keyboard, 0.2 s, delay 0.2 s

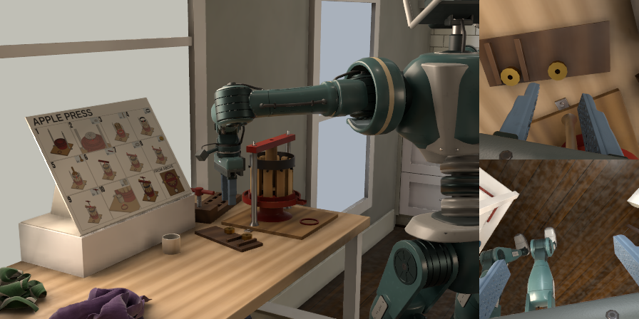R 682 326 2001, -1 100 0, 94 1 33, 110. L -31 491 1750, 1 100 -1, -35 1 94, 42. Base. Camera 601, 0 21 98, 100 0 0

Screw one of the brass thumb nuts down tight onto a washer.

L> a1 f16 s3 q7
